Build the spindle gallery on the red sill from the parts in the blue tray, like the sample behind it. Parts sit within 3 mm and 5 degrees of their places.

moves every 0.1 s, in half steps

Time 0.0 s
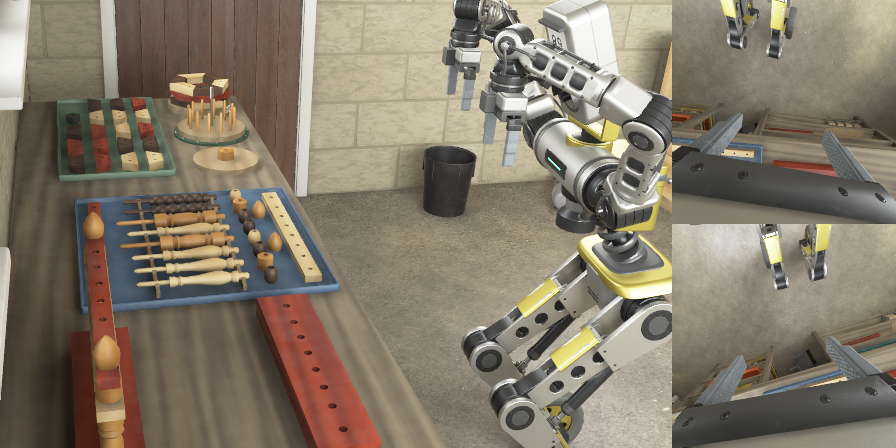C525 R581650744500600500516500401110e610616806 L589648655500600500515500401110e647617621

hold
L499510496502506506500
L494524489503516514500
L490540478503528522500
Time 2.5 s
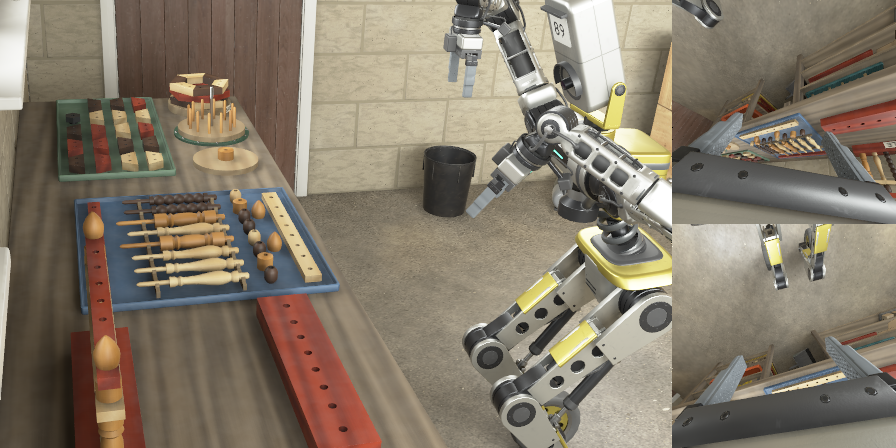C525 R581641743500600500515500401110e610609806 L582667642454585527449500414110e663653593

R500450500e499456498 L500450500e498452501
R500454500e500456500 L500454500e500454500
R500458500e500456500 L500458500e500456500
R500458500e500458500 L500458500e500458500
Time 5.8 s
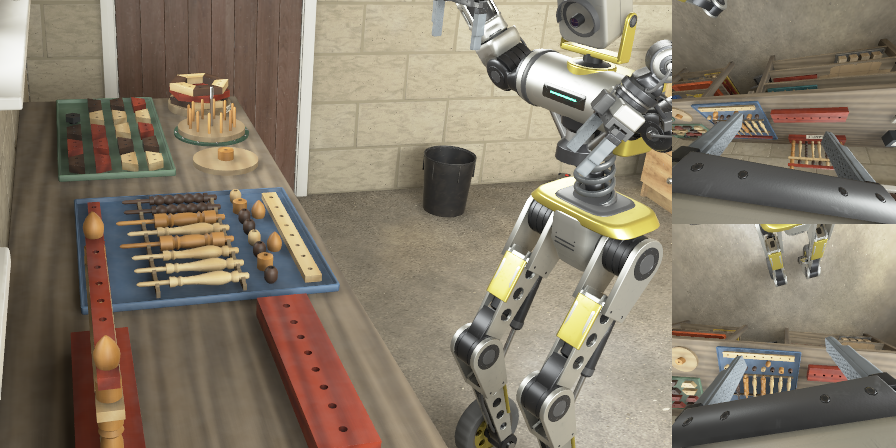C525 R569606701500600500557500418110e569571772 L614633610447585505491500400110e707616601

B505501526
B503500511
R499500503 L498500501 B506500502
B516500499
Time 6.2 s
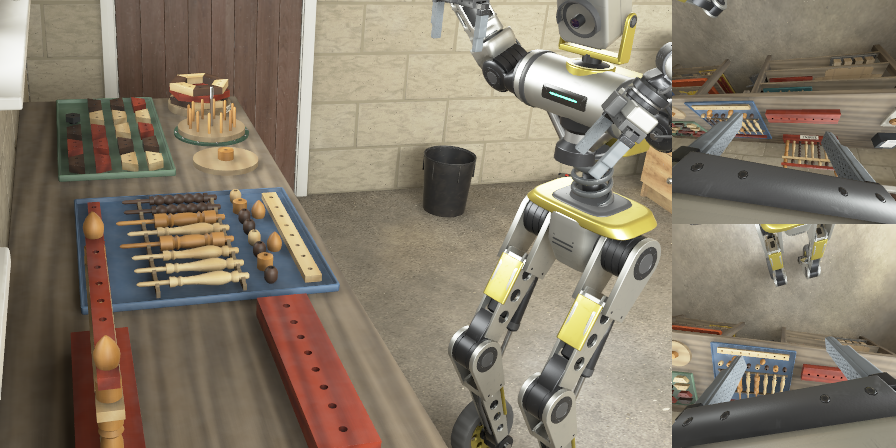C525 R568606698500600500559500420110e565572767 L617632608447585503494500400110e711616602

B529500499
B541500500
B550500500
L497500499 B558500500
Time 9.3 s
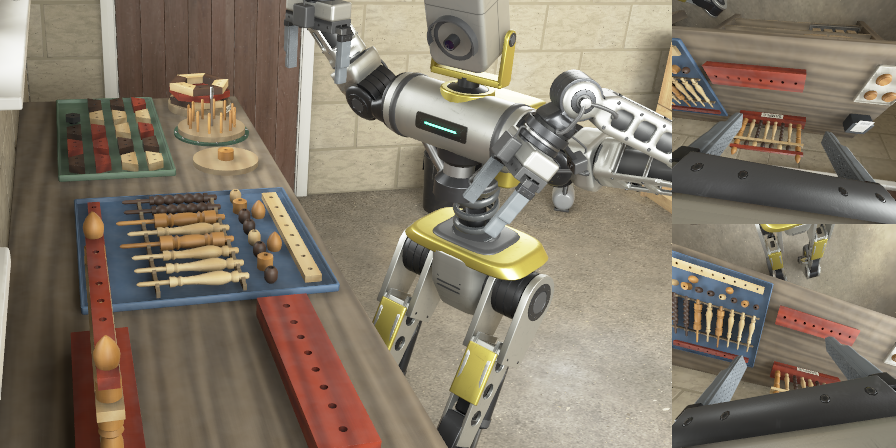C525 R499606627501600500572500431110e483572694 L561632547447585494511500401110e655616557

R509504495497502492500
R516506490495502487500
R523506486493504481500
R532506483492506477500
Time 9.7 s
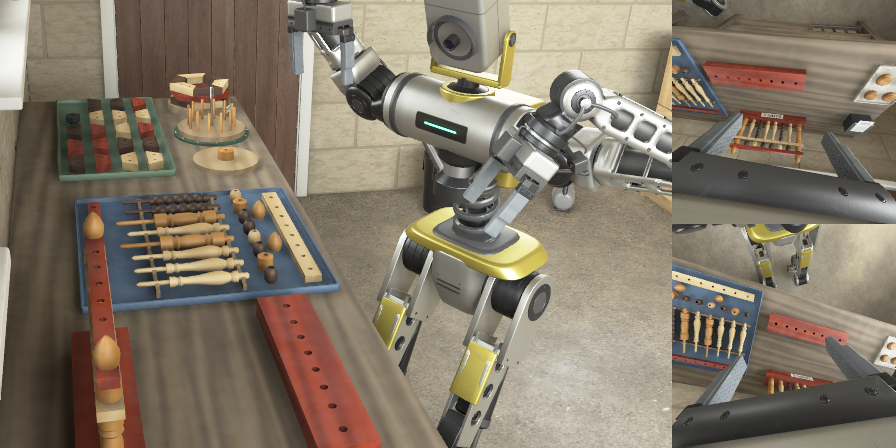C525 R502607624511599496570489429110e482573694 L561632547447585494511500401110e655616557

R540506480491508469500
R545504476489512463500e484514503
R550498472489514457500e482516504
R555488470491518450500e478520503
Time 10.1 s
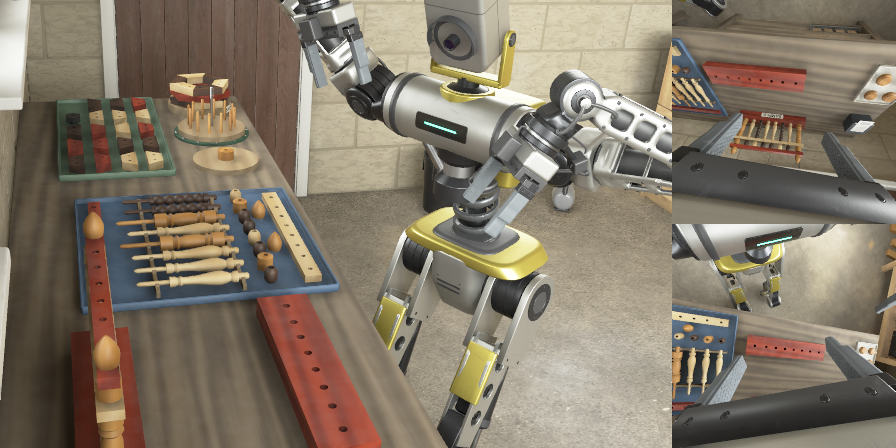C525 R513607619537592487557466425110e478576694 L561632547447585494511500401110e655616557

R559478469493522443500e473526503
R556468466493526437500e472530505
R551456463497530431500
R544442462502534425500
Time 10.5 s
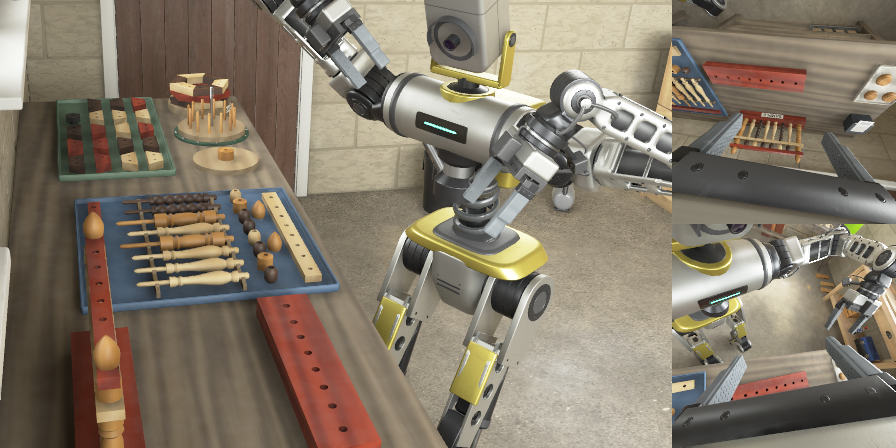C525 R524599612571565473519445418110e472582695 L561632547447585494511500401110e655616557

R530430458506536420500
R510420454512540413500
R485416450519542409500
R460416446526544404500e475540515
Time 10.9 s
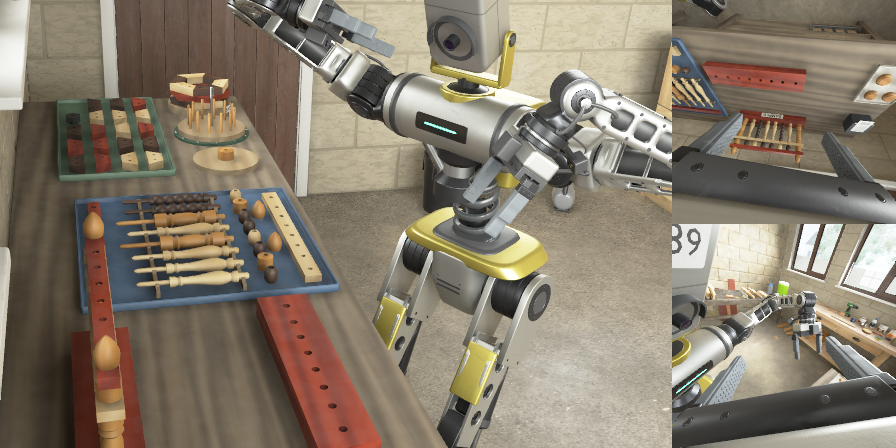C525 R524582602587516453461462416110e466590696 L561632547447585494511500401110e655616557

R432424443533544400500
R404442442540544395500
R378466441545544391500
R360496445551544389500
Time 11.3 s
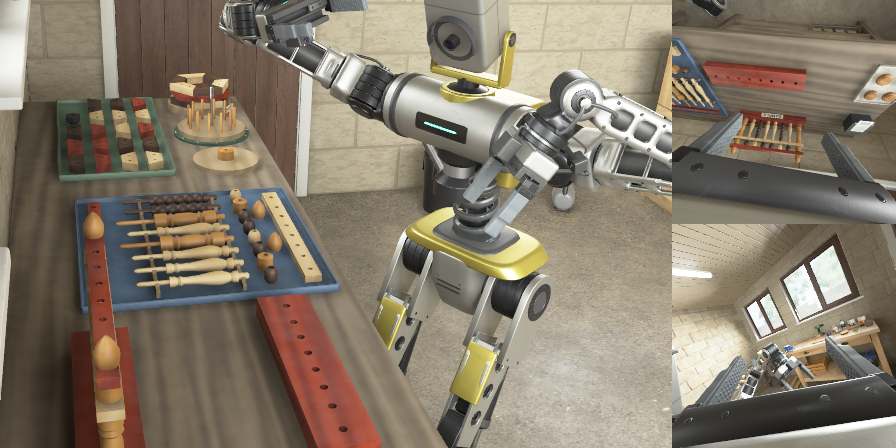C525 R503572589561475425432532434110e461600700 L561632547447585494511500401110e655616557

R350528450556540386500
R350554463556536386500
R363568482553532391500
R386562501548526399500
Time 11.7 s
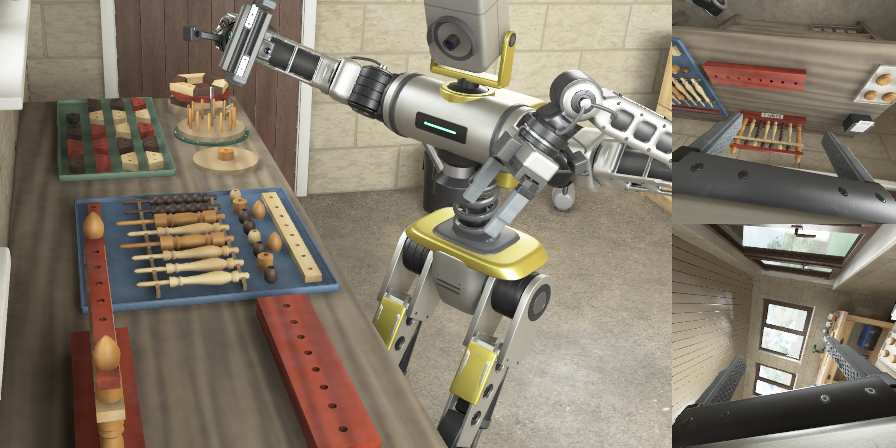C525 R472584583517478404476593474110e458610705 L561632547447585494511500401110e655616557

R414542519538520409500e506510536
R439516532528514416500e505512534
R460504537523506420500
R471504538523502420500
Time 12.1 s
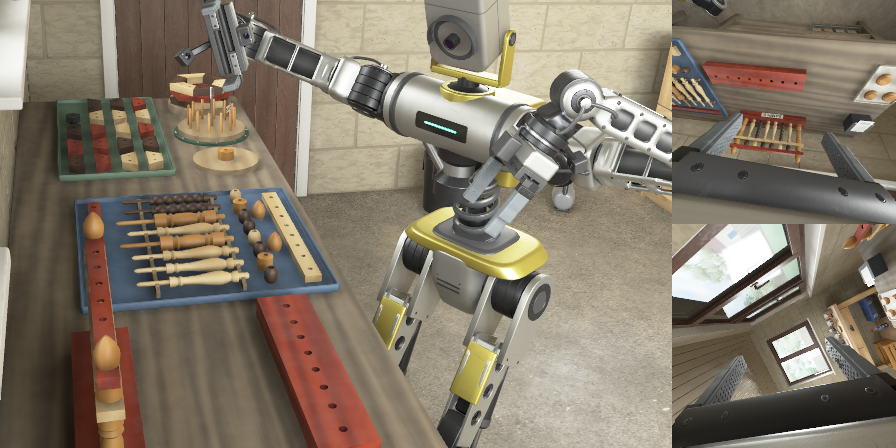C525 R460588590500494400535594495110e460612713 L561632547447585494511500401110e655616557

R474528534530502409500
R469574532544504394500
R469614534554506386500
R474636541559510389500e498532511
